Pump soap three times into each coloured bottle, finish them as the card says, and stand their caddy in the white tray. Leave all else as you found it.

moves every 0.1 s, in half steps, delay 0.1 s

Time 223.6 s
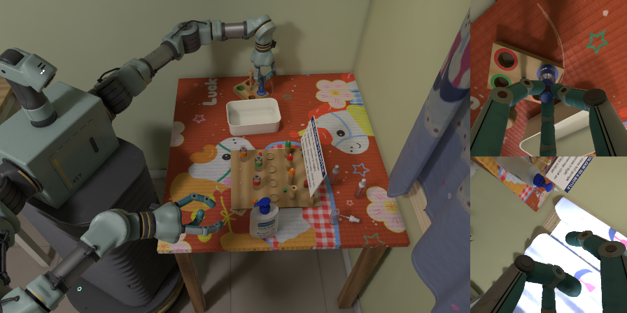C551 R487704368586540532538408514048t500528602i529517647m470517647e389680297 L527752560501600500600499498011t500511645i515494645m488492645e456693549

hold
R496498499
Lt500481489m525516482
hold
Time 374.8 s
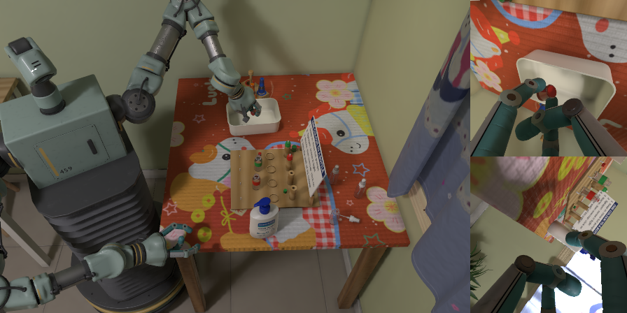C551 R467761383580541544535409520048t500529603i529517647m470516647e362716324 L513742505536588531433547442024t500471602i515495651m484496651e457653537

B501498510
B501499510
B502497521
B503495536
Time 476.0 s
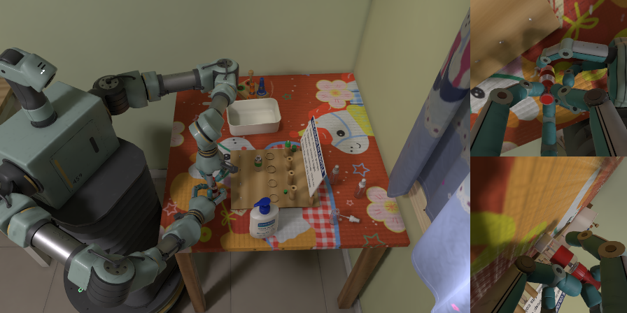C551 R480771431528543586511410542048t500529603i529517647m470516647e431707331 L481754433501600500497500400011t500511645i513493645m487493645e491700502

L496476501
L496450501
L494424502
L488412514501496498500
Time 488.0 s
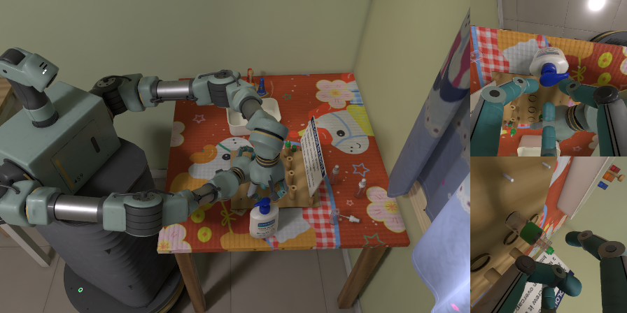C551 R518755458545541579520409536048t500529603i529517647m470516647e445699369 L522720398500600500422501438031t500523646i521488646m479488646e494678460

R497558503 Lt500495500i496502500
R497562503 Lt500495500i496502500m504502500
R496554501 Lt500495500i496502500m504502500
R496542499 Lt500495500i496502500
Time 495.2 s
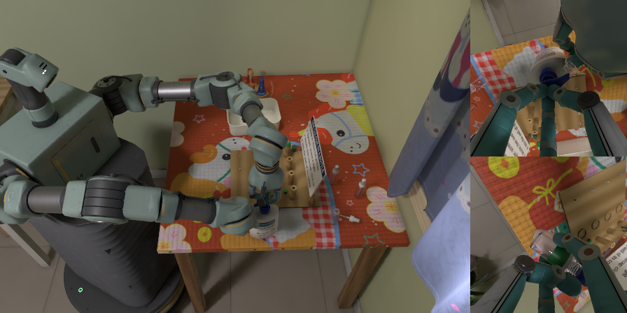C551 R505744390507589545575466556029t500529603i518505651m481505651e436662356 L522727398500600500405500468000t500507646i507495647m493496647e495681462

R494492495
hold
hold
hold
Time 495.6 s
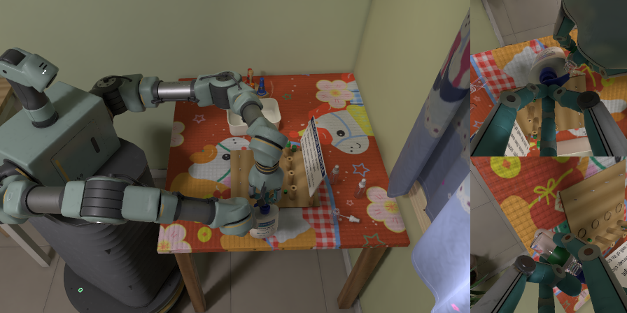C551 R505743389507589545575465556029t500529603i518505651m481505651e436662355 L522727398500600500405500468000t500507646i507495647m493496647e495681462

R496494499 L498498499
R496490499 L498502499
L498506499
L498512499
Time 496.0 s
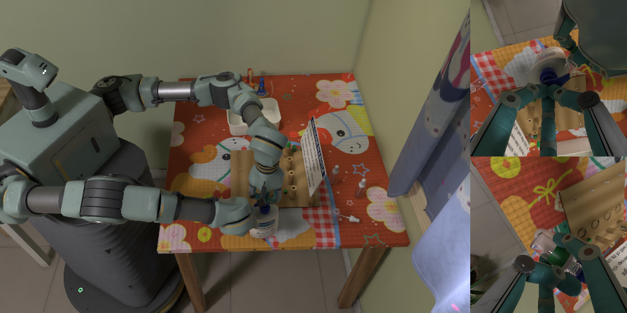C551 R505743389507589545575465556029t500529603i518505651m481505651e436662355 L522728398500600500405500468000t500507646i507495647m493496647e495681462

R498500499 L498518499t500482489i478512483m522513483
R498502499 L498520499t500468475i463521461m536521462
R498504499 L498522499t500462465i458524445m542524446
R498504501 L498524501t500463467i458524447m541524448e503526495
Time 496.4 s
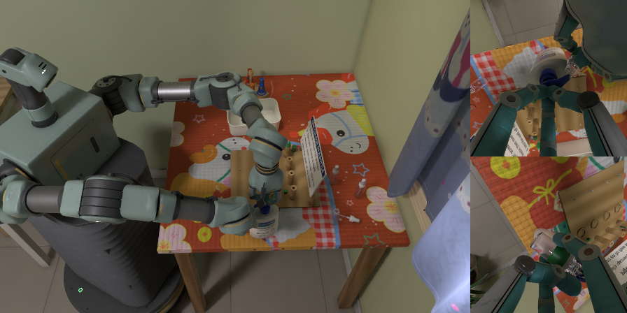C551 R505743389507589545575465556029t500529603i518505651m481505651e436662355 L522729398500600500405500468000t500504645i505496646m495496645e495682462

R498502501 L498528501i459525447
L498528501m540525450
R498498499 L498526501
L498520501t500463468i458526448
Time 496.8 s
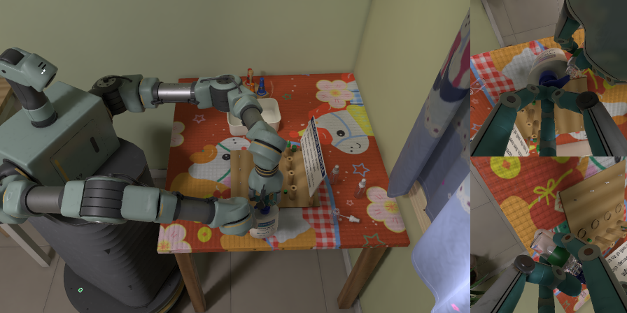C551 R505743389507589545575465556029t500529603i518505651m481505651e436662355 L522731398500600500405500468000t500503644i505495645m495496645e495684462

R498494499 L498504501
R499492498 L498486501
L498474501
R498492499 L498474501m541525449
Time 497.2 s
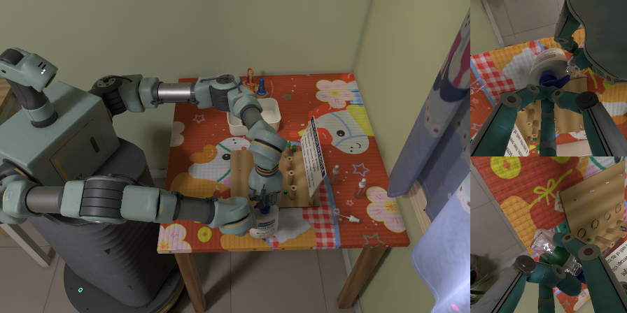C551 R505743389507589545575466556029t500529603i518505651m481505651e436662355 L522729398500600500405500468000t500503645i505496646m495496645e495682462

L498490501i459526447
L496504501
R494498502 L496512501
R494500502 L496516501t500463467
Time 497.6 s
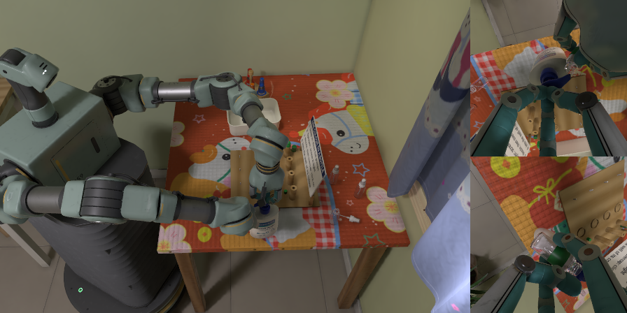C551 R505742389507589545575466556029t500529603i518505651m481505651e436661355 L522728398500600500405500468000t500503645i505496646m495496645e495681462

R496502501 L496520501
R498504499 L498522501
L498526501
R498502499 L498528501
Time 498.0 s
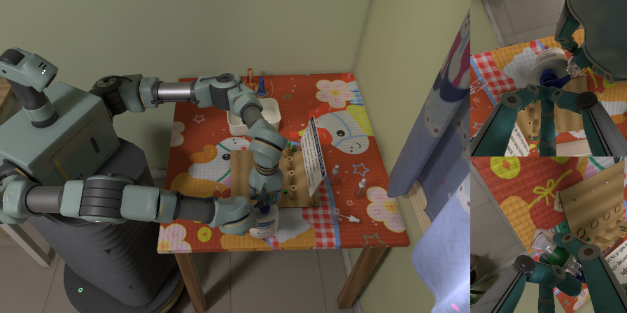C551 R505743389507589545575465556029t500529603i518505651m481505651e436662355 L522729398500600500405500468000t500503645i505495646m495495645e495683462

L496528501
hold
R498496499 L498506501
R498492499 L498488501
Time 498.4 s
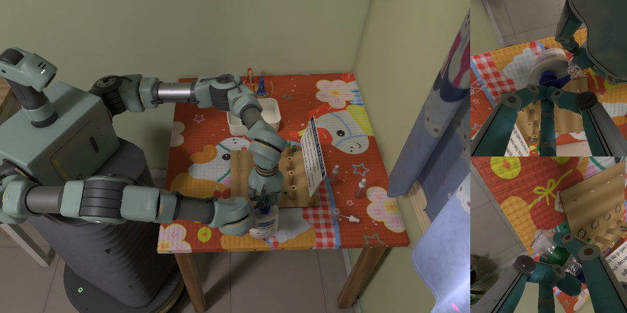C551 R505743389507589545575465556029t500529603i518505651m481505651e436662355 L522731398501600500405501468000t500503645i505495646m495495645e495683462

L498476501
R498492501 L496474501
L496490501
L496504501
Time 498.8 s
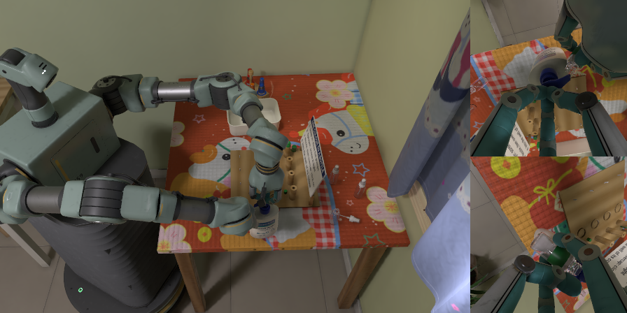C551 R505742389507589545575465556029t500529603i518505651m481505651e436662355 L522728398500600500405500468000t500503645i505495646m495495645e495681462

R496498499 L496512499
R496500499 L496514499
R496502499 L496520499
L498522499e502528493
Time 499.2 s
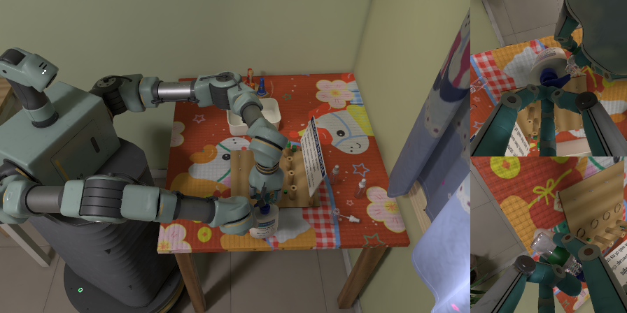C551 R505742389507589545575465556029t500529603i518505651m481505651e436662355 L522729398500600500405500468000t500503645i505495646m495495645e495682462

R498502499 L498526499e502530493
R498502499 L498528499e502528493
L498526499e501520496
hold
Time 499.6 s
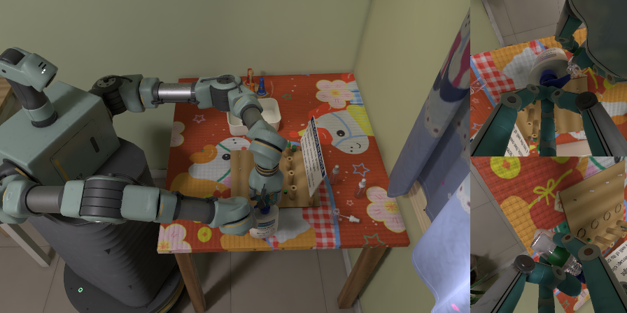C551 R505743389507589545575465556029t500529603i518505651m481505651e436662355 L522731398500600500405500468000t500503645i505495646m495495645e495684462

hold
hold
hold
hold
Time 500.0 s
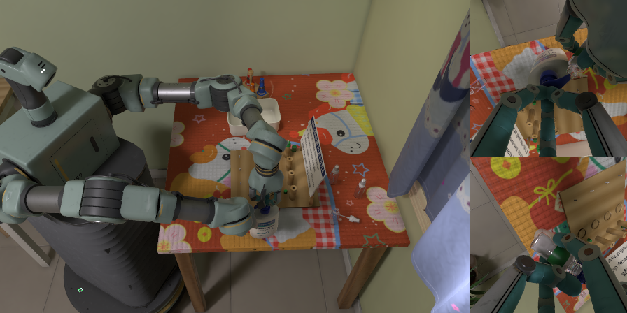C551 R505743389507589545575465556029t500529603i518505651m481505651e436662355 L522731398501600500405500468000t500503645i505495646m495495645e495684462

R499498498
hold
hold
hold
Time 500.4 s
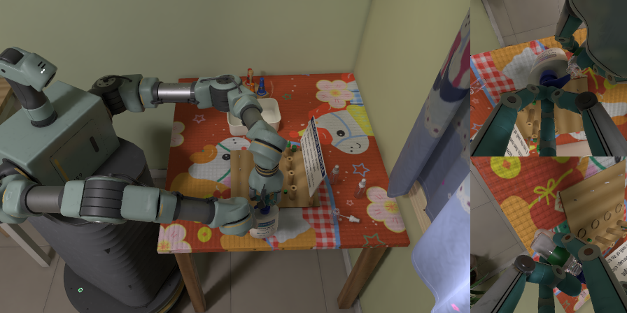C551 R505743389507589545575465556029t500529603i518505651m481505651e436663355 L522731398500600500405500468000t500503645i505495646m495495645e495684462

L498504499t500464468i459526448m540525450
R495500497 L496486499t500475480i468521466m531520467
R482500495 L496464499t500500495i492506490m507506491
R467500493503498497500e484486469 L497452503t500519501i514494500m486494501
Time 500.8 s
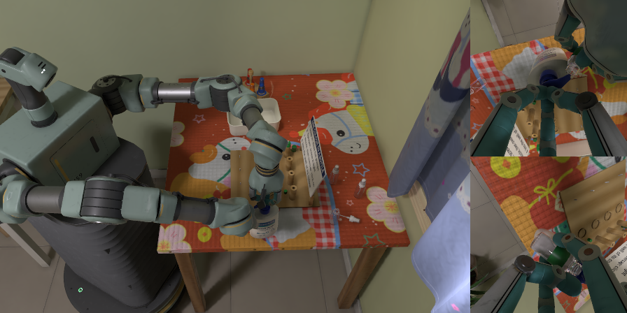C551 R505744389507589545575466556029t500529603i518505651m481505651e436662355 L522729398500600500405500468000t500504645i505495646m495495645e495682462

R454506508515490487500 L503454524t500520502i516492501m484492502
R448514528530482476500 L512464553
R444528563541474469500e479536417 L525488589
R441540593545470463500e492556433 L535512615
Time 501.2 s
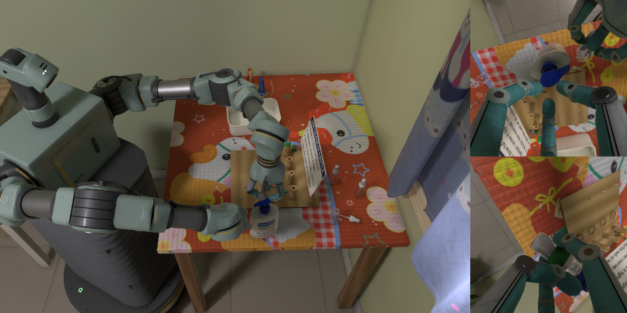C551 R498745391511583555568454556029t500529603i518504651m481505651e432661343 L524723403500600500405500468029t500523646i519489646m481489646e495678468

R439548617545466461500e506572456 L542530631
R442552624542466458500e514590471 L544538639
R444554626537466457500e520606483 L542540640
R445554623533464459500e524620497 L540542638
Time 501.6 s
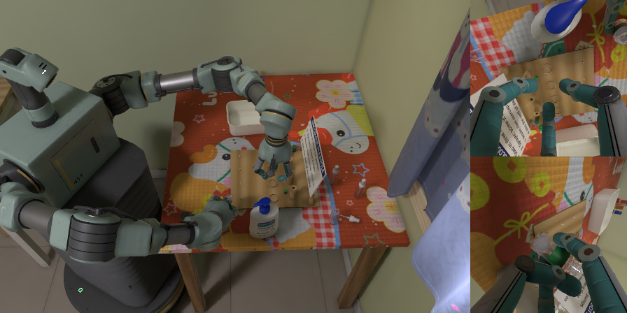C551 R490752408514566574548430553029t500529603i518504651m481505651e432670338 L530727422500600500405500468032t500524647i521488646m479488647e495681482

R453550606533462457500e519628501 L541542636
R461546585530462455500 L542540638
R474544554522472464500 L542542638
R485540527514484477500e505574511 L541542636500500500500
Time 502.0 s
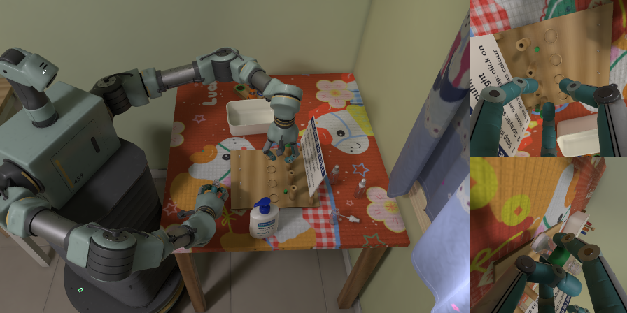C551 R481762429509544589514411543029t500529603i518504651m481505651e435695337 L539735449500600500405500468032t500524647i521488646m479488647e491686503

R492536509 L539546628
R496532501 L534546613
R496528499 L524544585
R498524499 L514538552
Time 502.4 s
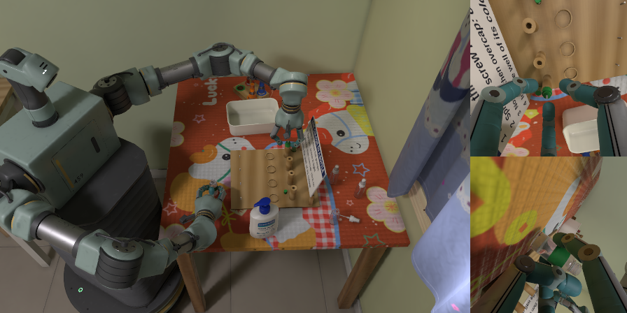C551 R480768432508540591506408540029t500529603i518504651m481505651e436701339 L545744470500600500405500468032t500524647i521488646m479488647e488690512

R498516499 L505524524
hold
hold
L498498501
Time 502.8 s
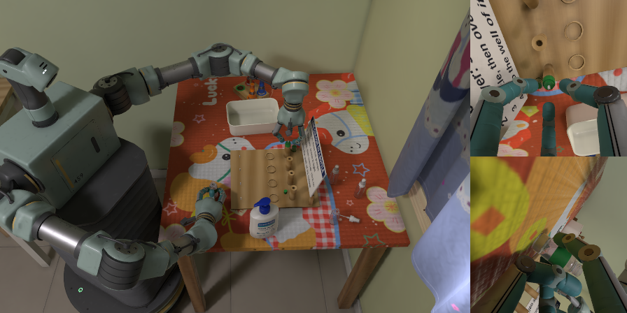C551 R480770431508540591506408539029t500529603i518506651m481507652e436703339 L547748475500600500405500468032t500524647i521488646m479488647e487692513

hold
R498502499498500501500
hold
hold
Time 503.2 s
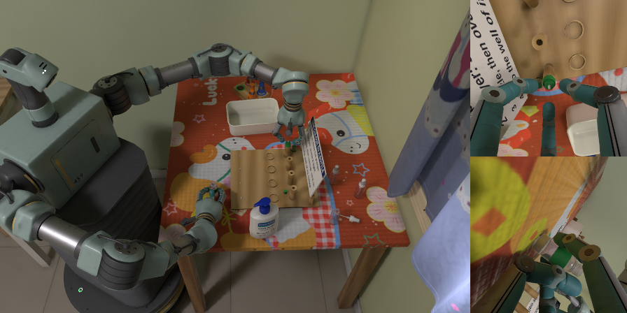C551 R480770431508540591506408539029t500529603i518506652m481507652e436703339 L547748475500600500405500468032t500524647i521488646m479488647e487692513

L496516499
L496532499
L496542499
L496538499
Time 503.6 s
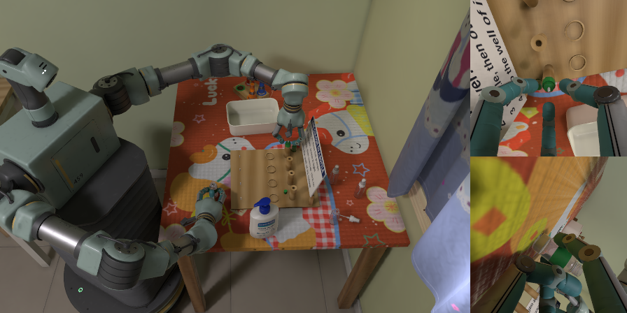C551 R480770431508540591506408540029t500529603i518506652m481507652e436703339 L547751475500600500405500468032t500524647i521488646m479488647e487693513

L496524499
hold
hold
hold
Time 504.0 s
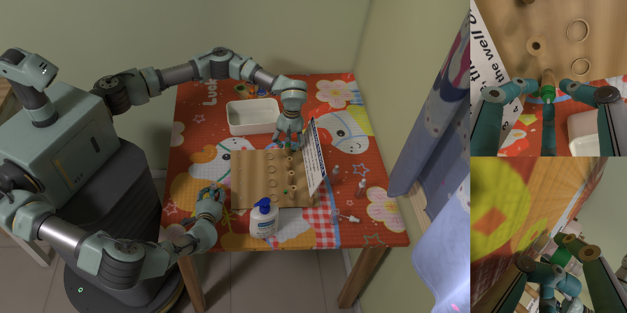C551 R480770431508540591506408540029t500529603i518506652m481507652e436703339 L547756475500600500405500468032t500524647i521488646m479488647e487696513

hold
Lt500495500i496502500m505502500
hold
Lt500495500i496502500m505503500
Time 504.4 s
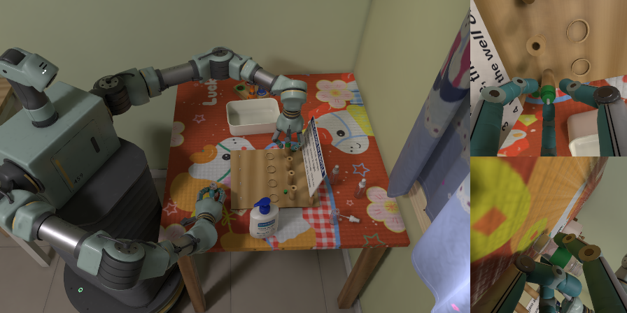C551 R480770431508540591506408540029t500529603i518506652m481507652e436703339 L547756475500600500405500468031t500524647i521488646m479488647e487696513

Lt500495500i496503500m505503500
Lt500495500i496503500m505503500
Lt500495500i496503500m505503500
Lt500497500i498501500m503502500
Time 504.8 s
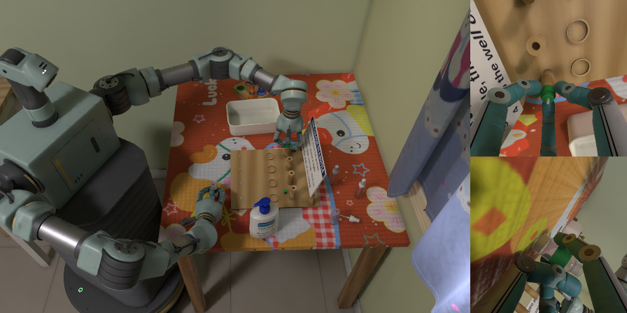C551 R480770431508540591506408540029t500529603i518506652m481507652e436703339 L547756475500600500405500468019t500517647i516491647m485491647e487696513

Lt500497498i496502498m505503497
Lt500494496i491505495m509505494
Lt500491495i488507493m512507493
Li489506494m510506494
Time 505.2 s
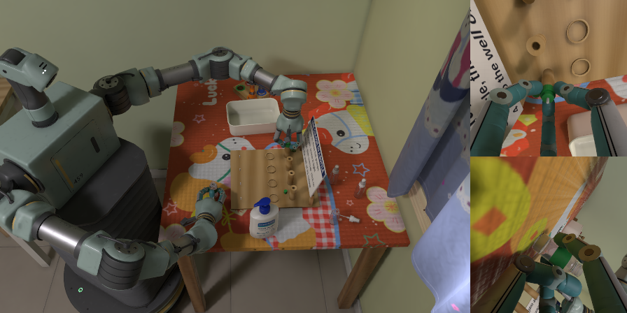C551 R480770431508540591506408540029t500529603i518506652m481507652e436703339 L547756475500600500405500468016t500516647i515491647m487492647e487696513

hold
hold
Li490507495
hold
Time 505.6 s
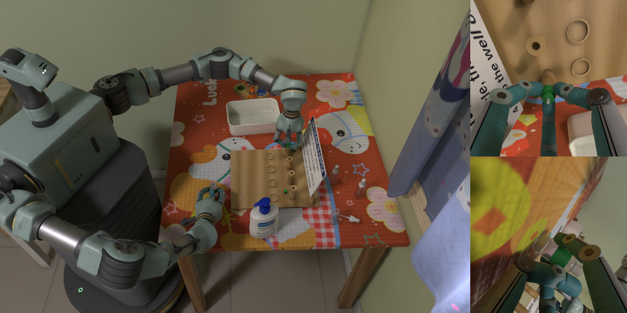C551 R480770431508540591506408540029t500529603i518506652m481507652e436703339 L547756475500600500405500468015t500515646i514491646m487493646e487696513

hold
L498486499
L498466499
L498442499
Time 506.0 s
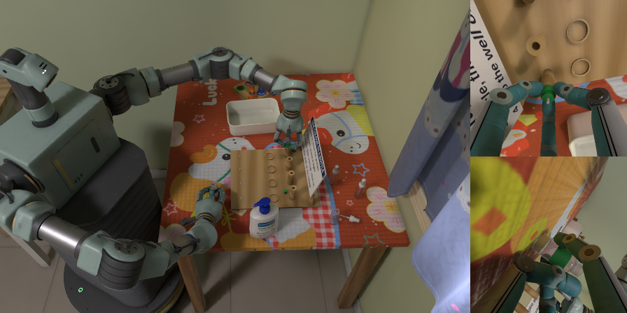C551 R480770431508540591506408540029t500529603i518506652m481507652e436703339 L547755475500600500405500468015t500515646i514492646m487493646e487695513

L498424499
L495418497500496500500
L489420493500488500500e503472491
L478432482501466502500
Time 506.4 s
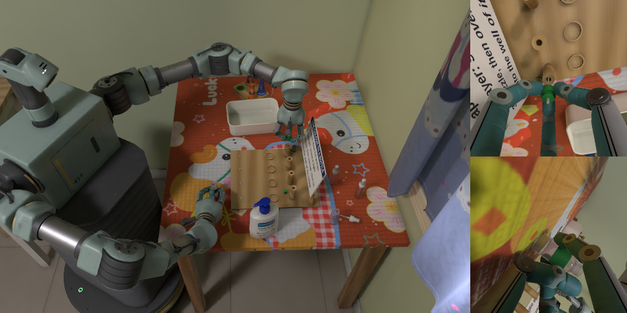C551 R480770431508540591506408540029t500529603i518506652m481507652e436703339 L546744475500600500406500467015t500515646i514492646m487493646e487689513

L462448465499432502500
L449464451499402504500
L439474443502384506500
L435480443502376506500i490508494m510504495
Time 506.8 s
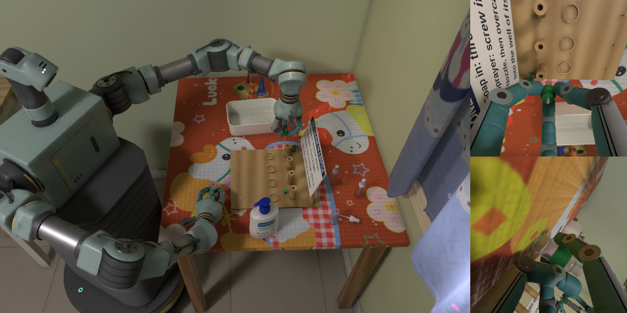C551 R480770431508540591506408540029t500529603i518506652m481507652e436703339 L542736470499600499421499439015t500515646i514492646m487493646e487688513

L435482443504372505500
L433480445504372505500
L434478447504372505500
L433478451506370505500e511526480
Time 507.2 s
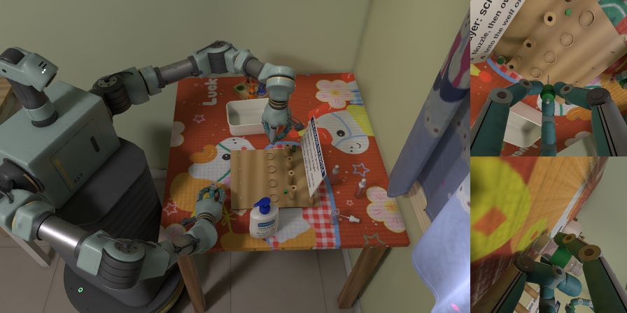C551 R480770431508540591506408540029t500529603i518506652m481507652e436703339 L531733460496600499482498402015t500515646i515492646m488492646e488690512

L434478455506370505500
L437480457507372504500
L438480460507374504500i489507494m509506496
L438480462507376504500e511506480
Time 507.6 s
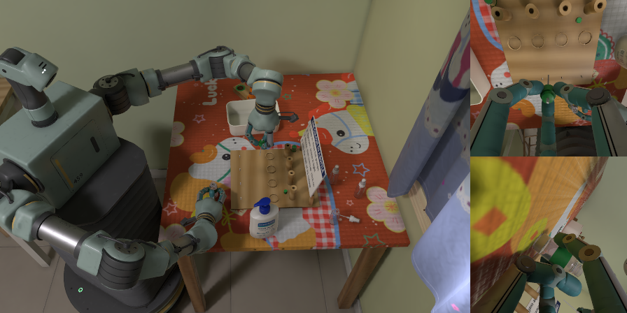C551 R480770431508540591506408540029t500529603i518506652m481507652e436703339 L520730452495600499554502416015t500515646i515493646m488492646e489694510

L439480464507376502500e509498483
Re501500504 L440478468509376502500e506488486
L441480470509376502500e506486484
L441480472509378502500e507490481
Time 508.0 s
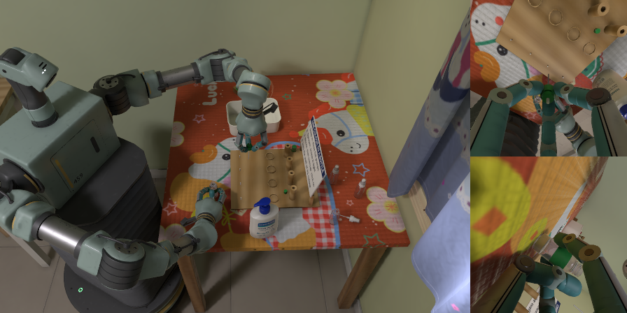C551 R480770431508540591506408540029t500529603i518506652m481507652e436703339 L510727446494600499596505473015t500515646i515492646m487493647e490694507

L441480472508378500500e507492481
L442480474508376500500e507494481
L442480476508376498500e507492481
L445480477506376498500e506490479
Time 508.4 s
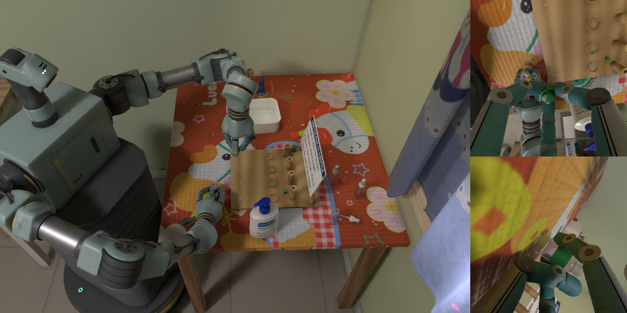C551 R480770431508540591506408540029t500529603i518506652m481507652e436703339 L500723441495600500586505551015t500515646i515492646m487493647e491692504

L446480479505378496500e508496477
L444480481506378498500e508498477
L447480483505376496500e507490475
L449480484503376497500e506488477
